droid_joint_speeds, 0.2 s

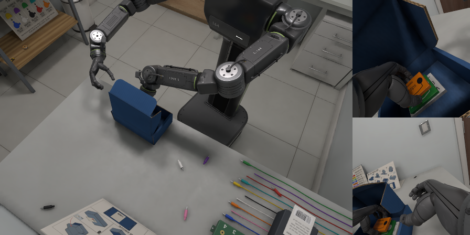R joints 32 58 -38 80 132 -38 -2, 579 -274 952, 4 92 -40, 100 -4 1, 45, tips 12 10 104, 17 68 105, 4 68 105, -10 69 102, -23 71 92. L joints 80 -4 -105 69 46 -72 95, 567 -101 868, 0 1 -100, -99 -12 0, 39, tips 13 -14 104, 17 -65 106, 4 -65 105, -10 -65 103, -23 -61 92. Torso joints 737. Base. Camera 877 336 1740, -40 -31 -86, -65 76 3

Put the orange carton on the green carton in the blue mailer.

[0.89, 0.12, -0.64, 0.25, -1.03, -0.05, 0.96, 0.41, 0.000, 0.000, 0.000, 0.000, 0.005, 0.004, -0.004, 0.006, 0.000, 0.000, 0.000, 0.000, 0.000, 0.005, 0.000, -0.20, 0.03, 0.22, -0.03, -0.23, -0.09, -0.12, 0.68, -0.001, 0.080, 0.020, 0.001, -0.045, 0.006, 0.001, -0.035, 0.012, 0.000, -0.013, 0.006, 0.000, 0.000, 0.000, 0.001, 0.000, 0.000, 0.00]
